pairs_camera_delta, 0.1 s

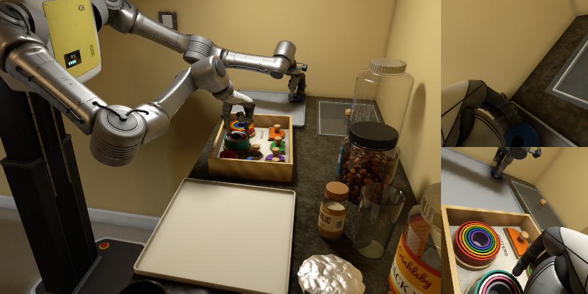R 55 -59 1139, 1 88 48, 85 -26 46, 34, tips 13 16 134, 16 84 135, 7 47 75, -11 44 67. L 320 -215 1526, 1 88 48, -58 39 -71, 52, tips 13 -17 134, 26 -84 135, 7 -85 135, -11 -44 64. Base. Camera 573, -1 -88 -48

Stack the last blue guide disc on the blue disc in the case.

R: position x=-1 y=-5 z=-33 rotation rx=+0.1 ry=+0.0 rz=+0.0 grip=-1 thumb thumb_x=+0 thumb_y=+1 thumb_z=+0 index index_x=+0 index_y=+0 index_z=+0 middle middle_x=+0 middle_y=+0 middle_z=+4 ring ring_x=+0 ring_y=-1 ring_z=+3 | L: position x=-2 y=-24 z=-19 rotation rx=+0.0 ry=+0.6 rz=+0.4 grip=-15 thumb thumb_x=+0 thumb_y=-8 thumb_z=-1 index index_x=+0 index_y=+4 index_z=+0 middle middle_x=+0 middle_y=+3 middle_z=-1 ring ring_x=+0 ring_y=-1 ring_z=-1 | base forward=+0 left=+0 turn_left=+0.0
